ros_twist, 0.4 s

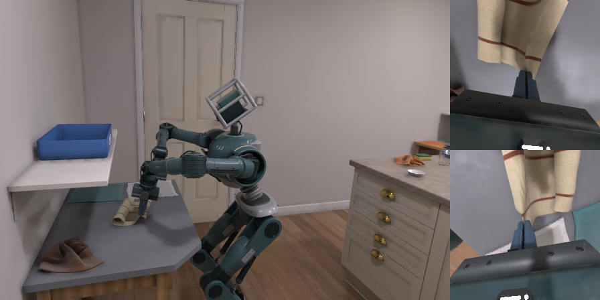R 417 -124 828, 21 -3 -98, 96 -18 21, 2. L 486 99 820, 20 -4 -98, -96 19 -21, 2. Base. Camera 565 1397 1426, -32 -92 -24, -95 32 4

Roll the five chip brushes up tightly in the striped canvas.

right_twist: {linear: {x: 0.142, y: -0.030, z: 0.102}, angular: {x: -0.10, y: -0.59, z: -0.02}}
right_gripper: {position: 0.000}
left_twist: {linear: {x: 0.119, y: -0.027, z: 0.087}, angular: {x: -0.12, y: -0.60, z: -0.01}}
left_gripper: {position: 0.001}
cmd_vel: {linear: {x: 0.000, y: 0.000}, angular: {z: 0.000}}
